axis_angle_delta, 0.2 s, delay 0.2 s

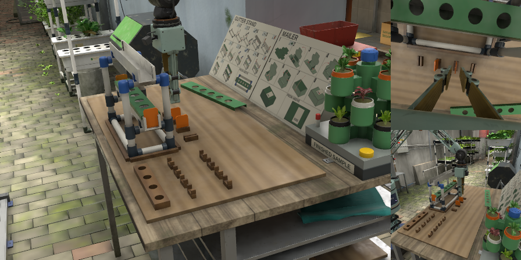R 895 165 118, 0 0 -100, 0 100 0, 28. Base. Camera 476 -1287 628, 29 87 -39, 93 -35 -7

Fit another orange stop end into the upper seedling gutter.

position: 0.0 0.0 -2.9
